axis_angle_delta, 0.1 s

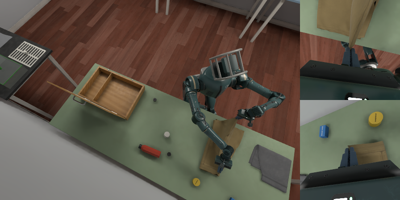R 747 -156 918, 59 -19 -78, -50 -85 -17, 3. L 387 85 1005, -9 -13 -99, -51 -85 15, 3. Base. Camera 659 -658 2235, -40 5 -91, 15 99 -1

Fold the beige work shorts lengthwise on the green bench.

right position: 0.3 0.3 -0.7; rotation: -0.62 -0.73 -0.28 0.1; gripper: 0.2
left position: 1.1 1.7 -1.1; rotation: -0.39 0.53 0.75 1.7; gripper: 0.5
